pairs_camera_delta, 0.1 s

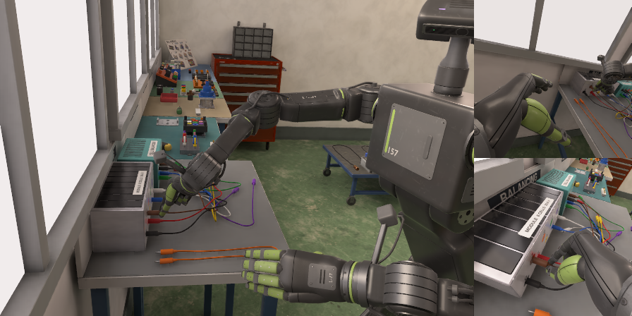R -199 141 1040, -50 83 26, -13 -37 92, 0, tips 14 39 124, 16 55 126, 7 45 63, -10 42 57, -22 41 51. L 74 182 683, -34 19 92, 93 20 30, 96, tips 15 12 123, 21 -106 124, 4 -106 125, -13 -107 122, -28 -104 102. Base. Camera 602, 6 -93 -36

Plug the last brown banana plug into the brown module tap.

R: position x=-6 y=+0 z=-3 rotation rx=-0.2 ry=-0.4 rz=+0.2 thumb thumb_x=+4 thumb_y=+26 thumb_z=-12 index index_x=+6 index_y=-29 index_z=-15 middle middle_x=+0 middle_y=+0 middle_z=+0 ring ring_x=+0 ring_y=+2 ring_z=-1 little little_x=+0 little_y=+0 little_z=+0 | L: position x=+0 y=+1 z=+0 rotation rx=+0.0 ry=+0.0 rz=-0.1 | base forward=+0 left=+0 turn_left=+0.0
